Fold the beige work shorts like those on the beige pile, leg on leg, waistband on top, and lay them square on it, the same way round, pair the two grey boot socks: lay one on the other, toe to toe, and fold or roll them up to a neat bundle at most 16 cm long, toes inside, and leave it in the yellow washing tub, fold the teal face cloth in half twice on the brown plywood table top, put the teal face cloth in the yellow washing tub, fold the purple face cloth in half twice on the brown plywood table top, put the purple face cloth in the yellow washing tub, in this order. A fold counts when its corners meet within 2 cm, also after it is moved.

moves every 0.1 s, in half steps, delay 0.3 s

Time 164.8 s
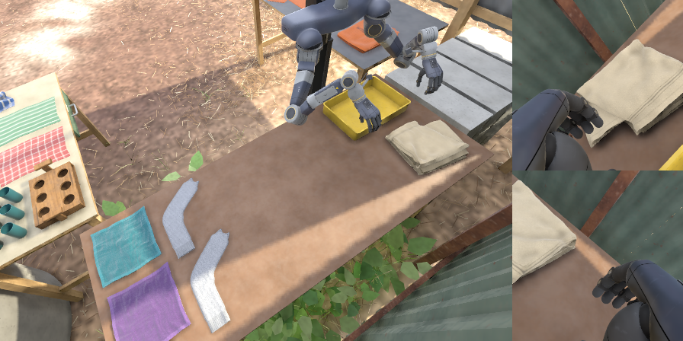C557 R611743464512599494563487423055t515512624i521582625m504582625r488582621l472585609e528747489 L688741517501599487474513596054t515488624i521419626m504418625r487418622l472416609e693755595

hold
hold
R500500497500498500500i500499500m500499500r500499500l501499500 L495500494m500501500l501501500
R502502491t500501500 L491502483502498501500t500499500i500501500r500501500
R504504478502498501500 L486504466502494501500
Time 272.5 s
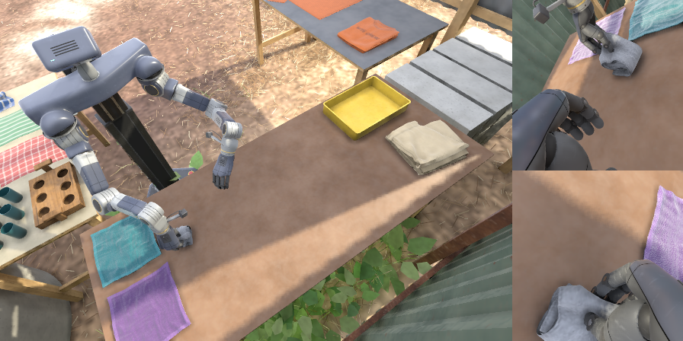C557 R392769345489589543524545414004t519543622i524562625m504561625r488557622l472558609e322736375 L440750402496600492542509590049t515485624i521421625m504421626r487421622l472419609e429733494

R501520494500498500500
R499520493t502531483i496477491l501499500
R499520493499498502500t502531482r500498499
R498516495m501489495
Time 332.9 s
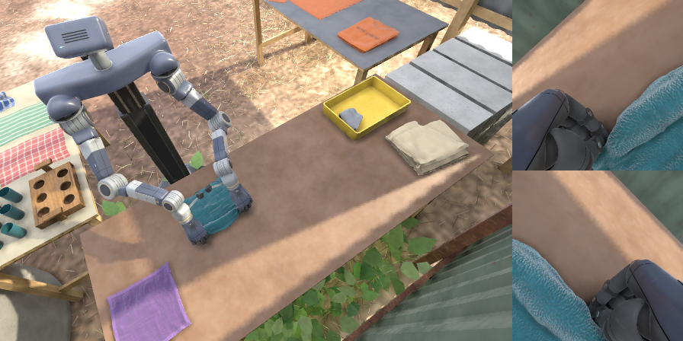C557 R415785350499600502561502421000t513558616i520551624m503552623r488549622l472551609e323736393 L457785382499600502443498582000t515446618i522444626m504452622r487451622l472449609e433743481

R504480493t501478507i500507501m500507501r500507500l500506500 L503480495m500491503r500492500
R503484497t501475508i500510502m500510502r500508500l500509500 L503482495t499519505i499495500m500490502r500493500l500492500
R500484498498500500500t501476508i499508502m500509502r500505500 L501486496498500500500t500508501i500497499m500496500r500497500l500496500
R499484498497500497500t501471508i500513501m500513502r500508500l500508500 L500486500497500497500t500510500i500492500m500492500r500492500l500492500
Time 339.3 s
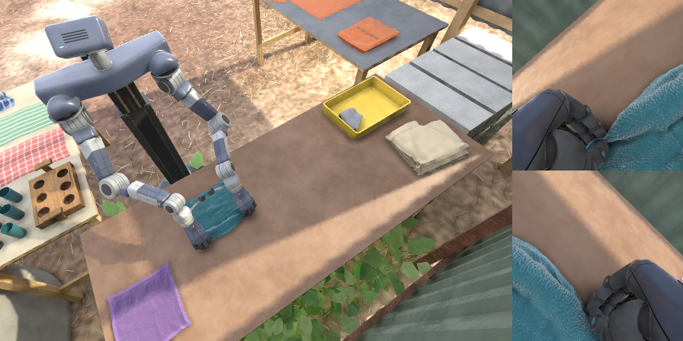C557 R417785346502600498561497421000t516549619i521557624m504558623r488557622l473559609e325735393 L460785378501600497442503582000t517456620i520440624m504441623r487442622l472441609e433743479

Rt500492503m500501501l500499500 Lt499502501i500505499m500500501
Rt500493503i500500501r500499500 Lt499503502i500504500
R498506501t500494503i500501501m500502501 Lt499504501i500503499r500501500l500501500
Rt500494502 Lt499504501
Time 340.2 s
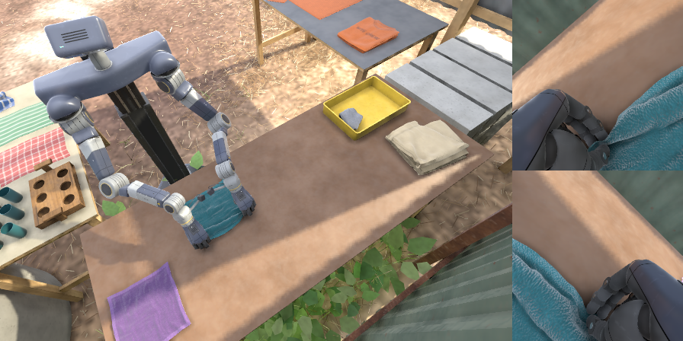C557 R417785346502600498562497421002t515541622i521557625m504559624r488555622l473558609e325735393 L460785378501600497442503582001t516459622i521442625m504442625r487446622l473444609e433743479

R499490498t500491501i500503500m500502500r500504500 Lr500501500l500501500
R501488496i500503500m500502500r500503500l500503500
R503488497t500498500i500501500
R503488497t500499500i500502500m500503500r500502500l500503500 Lt500493498m500502500
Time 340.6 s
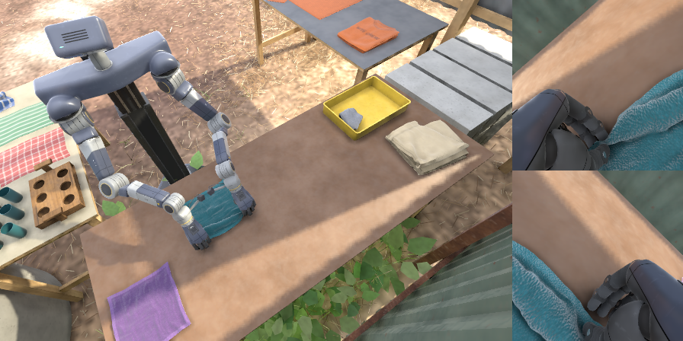C557 R417784346501600499561498421016t515531624i521563625m504562625r488563622l473565609e325735393 L460785378501600498442503582001t516458622i521443625m504443624r487447622l473445609e433743479

R503492497r500502500
R503494497t500495500i500506500m500506500r500506500l500506500 Ll500501500
R503494495501500502500 Lr500501500
R504494493t500494500i500506500m500506500r500506500l500505500 Li499508497m500502499
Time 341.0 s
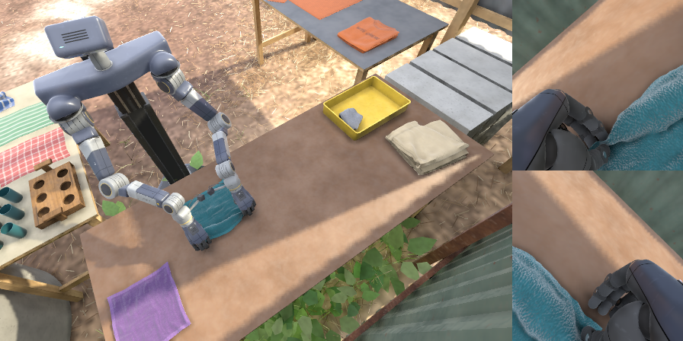C557 R418782345502600499561498421022t515528624i521565625m504565625r488566622l472568609e326734392 L460785378501600498442503582000t516458622i521443625m504443624r487447622l473445609e433743479

R504496491501500502500t500494500i500506500m500506500r500505500l500505500
R504498493502500500500t500494500i500506500m500505500r500505500l500505500
R503498497502500500500l500504500 L497506503
R500498498m500502500r500502500
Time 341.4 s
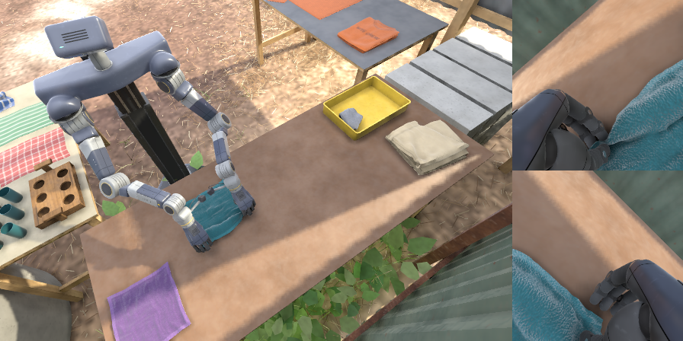C557 R419781344500600499562499421035t515522624i521572625m504572625r487572622l472574609e328732392 L460785378501600498442503582000t516458623i521443625m504444625r487448622l473446609e433743479

hold
hold
hold
R502500500r500501500
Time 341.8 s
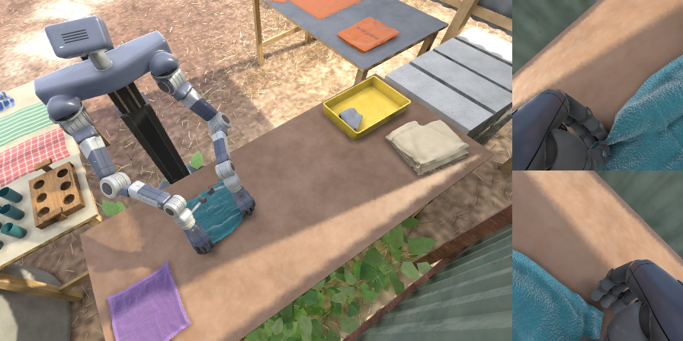C557 R420781342500600501562501421044t515517624i521577625m504577625r487577622l472579610e330730391 L460785378501600498442502582000t516458622i521443625m504444624r487448622l473446609e433743479

R504502499t500499500i500501500m500501500l500501500
R505504497499502498500r500501500
R505506497497502497500t500498500i500502500m500502500r500502500l500502500
R502508499i500501500m500501500
R502508499498502500500r500501500
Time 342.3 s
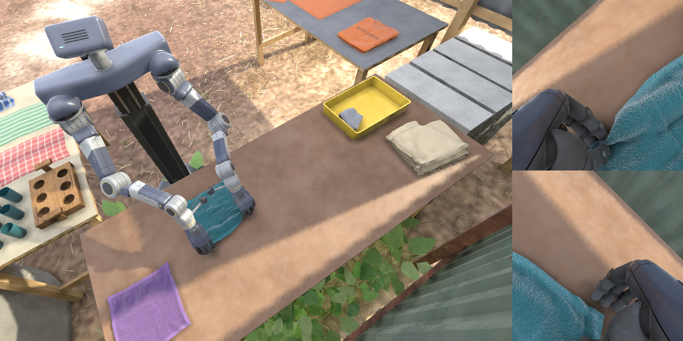C557 R421782342500600500561500421046t515517624i521577625m504577625r487577622l472579610e331730391 L460785378501600498442503582000t516458622i521443625m504444624r487448622l473446609e433743479

R500508500499502498500
R500508502
R498508501
R498506501
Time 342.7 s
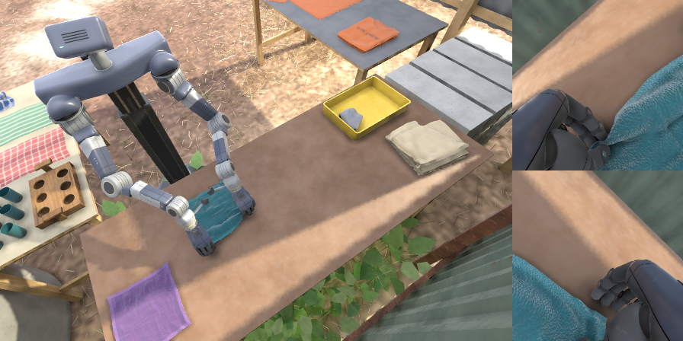C557 R422783341501600499560498420048t514516624i521578625m504578625r487579622l472581610e331730392 L460785378501600498442503582000t516458622i521443625m504444624r487448622l473446609e433743479

hold
Rt501500500
hold
hold
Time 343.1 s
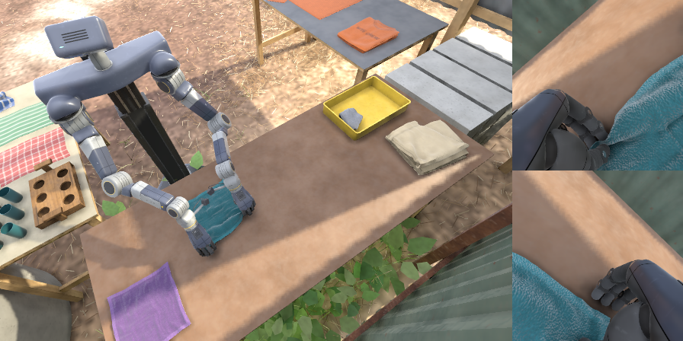C557 R422785341502600499560498420048t515516624i521578625m504578625r487579622l472581610e331730392 L460785378501600498442503582000t516458622i521443625m504444624r487448622l473446609e433743479

hold
R498502500
R498504500t501499501
hold
R498504501
R498506501 L497506503
hold
hold
hold
Rt502500500
hold
Rt502501499
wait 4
R498504501500500500500t502501501
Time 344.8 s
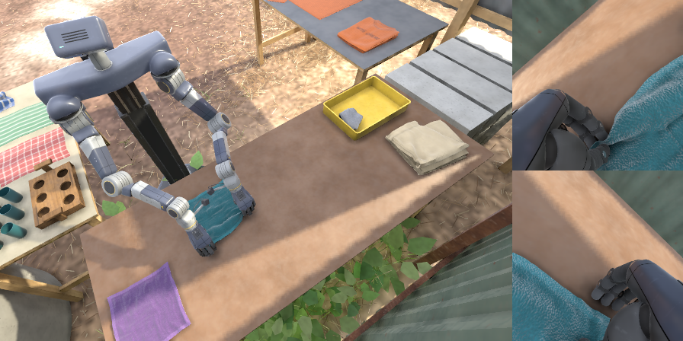C557 R422785341502600499560498420049t515515624i521578625m504578625r487579622l472581610e332730392 L460785378501600498442503582000t516458622i521443625m504444624r487448622l473446609e433743479

R498504501501500502500
R498506501
R498508501501500502500
R498506501
R498506501502500500500
R497506503t500503500i500499500m500499500r500494500l500494500
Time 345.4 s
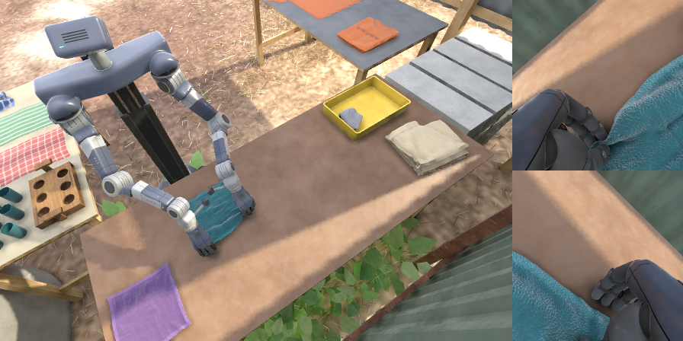C557 R422785341500600500561499420048t515515624i521578625m504578625r487579622l472581610e333729392 L460785378501600498442503582000t516458622i521443625m504444624r487448622l473446609e433743479

R497506505t500507499i500496500m500498500
R495506505t500501500i500499500m500499500
R495504505t501506500i500498500m500498500r500497500l500498500
R495504505t501510499i500496500m500497500l500498500
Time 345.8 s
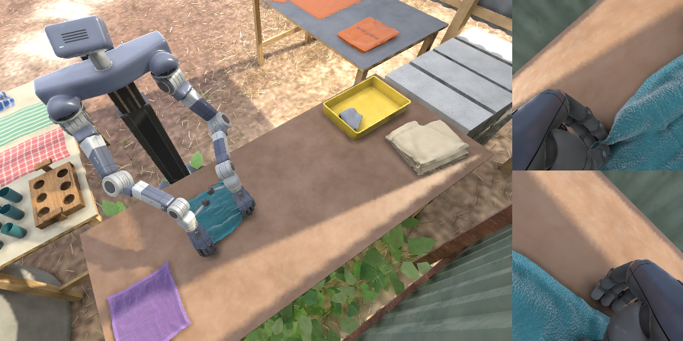C557 R422785341499600501561501421048t515516624i521578625m504578625r487577622l472579610e333729392 L460785378501600498442503582000t516458622i521443625m504444624r487448622l473446609e433743479

R494506507t501512498i500493499m500496499r500498500
R493506504t500502500i500497500m500497500
R493504504t500499500m500499500r500497500l500497500
R493504504t500503500i500498500m500499500r500497500
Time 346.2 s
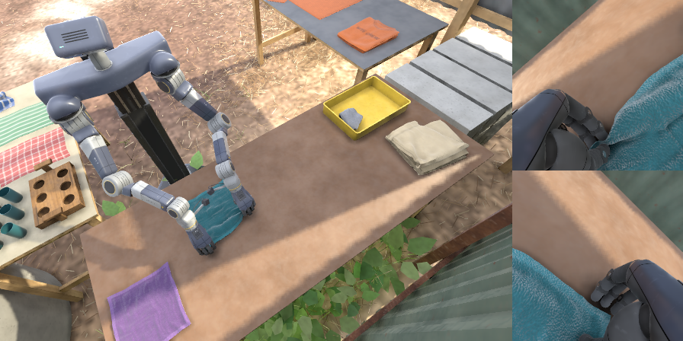C557 R421785342500600501561501420037t515523624i521573625m504575625r487572622l472574610e332730392 L460785378501600498442503582000t516458622i521443625m504444624r487448622l473446609e433743479

R493506504t501508499i500495499m500497500l500497500
R492508506t501509499i500494499r500498500
Rt501508498i500495499m500497499r500498500l500498500
R495508505t500507499i500496500m500497500r500497500l501497500
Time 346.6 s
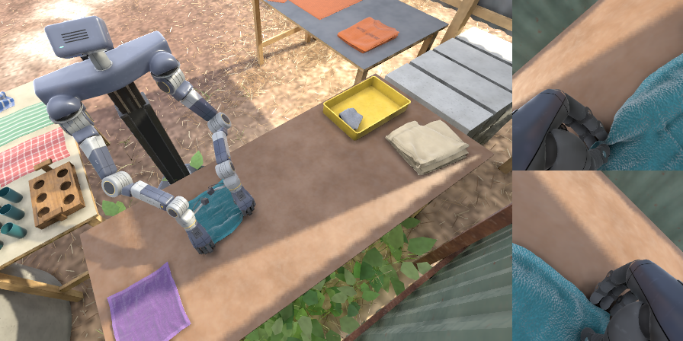C557 R421785343500600501561501420031t515527623i521572625m504573625r487569622l472571610e331731392 L460785378501600498442502582000t516458622i521443625m504444624r487448622l473446609e433743479

R494506507i500497500m500497500
R492506506i500496500m500497500r500498500l500497500
R495508505t500503499i500496499m500497499r500497500l500497500
Rt500503499i500495499m500497499r500497500l500497500
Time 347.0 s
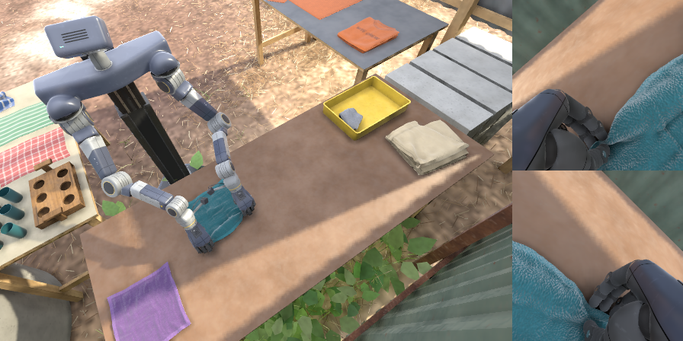C557 R420785344500600500561500420016t516536622i521565624m504569625r487566622l472568610e330732393 L460785378501600498442502582000t516458622i521443625m504444624r487448622l473446609e433743479

Rm500497500r500497500
hold
Rl500499500
Rr500499500l500498500
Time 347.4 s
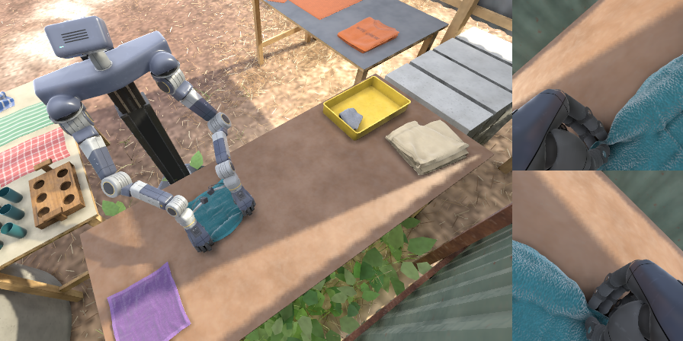C557 R420785344500600500561500420010t516539621i521562624m504565624r487563622l473565610e329732393 L460785378501600498442502582000t516458622i521443625m504444624r487448622l473446609e433743479

Rt501503500i500497500m500499500
R495506503
R493506504t501504499m500498500r500499500
R493506504t500504499i500496499m500498500r500498500l500499500
R493506504t500504499i500495499m500498500l500498500
R495504505m500498500
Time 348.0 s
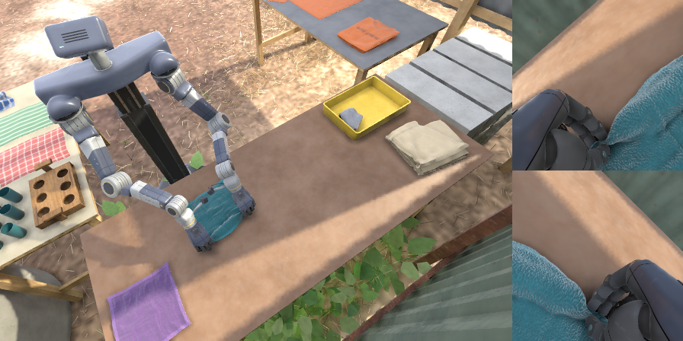C557 R420785344500600500561500420006t516541621i521560624m504563624r488560622l472562610e329732393 L460785378501600498442502582000t516458622i521443625m504444624r487448622l473446609e433743479

R495504505t501504499r500499500
R495504505t501505499i499494499m500498500r500498500l500499500
Rl500499500
R495504503t501506498l500498500
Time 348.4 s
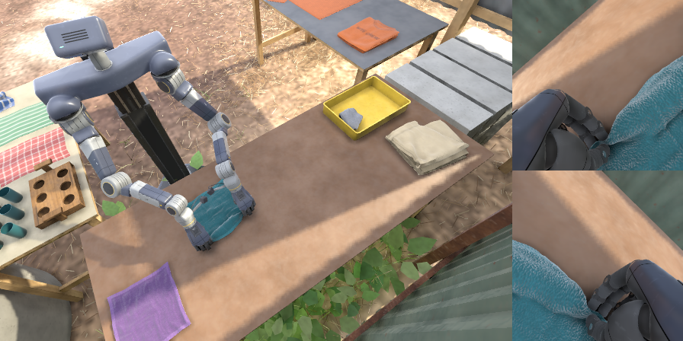C557 R419785345500600500561500420004t516542622i521560625m504561624r488558622l472560610e329733393 L460785378501600498442502582000t516458622i521443625m504444624r487448622l473446609e433743479

Ri500493498m500497500r500498500
Rt501507498l500498500
Rm500498499
Ri499492498m500498499r500499500
Rl500499500
Rt501508497r500499500
